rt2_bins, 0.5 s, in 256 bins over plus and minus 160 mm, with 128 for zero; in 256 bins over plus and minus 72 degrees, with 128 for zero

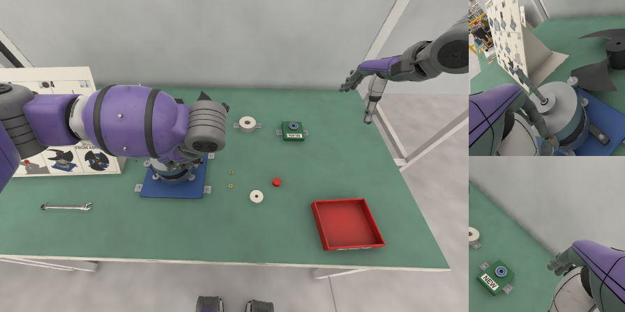R 528 -265 209, 0 0 -100, 97 23 0, 96, tips 15 -12 123, 21 106 124, 4 106 125, -13 107 122. L 384 156 92, 4 -6 -100, -21 -98 5, 0, tips 17 -35 106, 19 -55 108, 7 -45 62, -10 -43 56. Base. Head 4 55. Camera 115 6 537, 57 4 -82, 8 -100 0

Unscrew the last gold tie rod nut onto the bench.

0 128 128 128 128 128 128 0 128 128 128 128 128 128 128 128 128 128 128 128 129 129 128 128 128 90 240 127 134 130 127 120 130 128 128 128 128 129 129 128 128 128 128 128
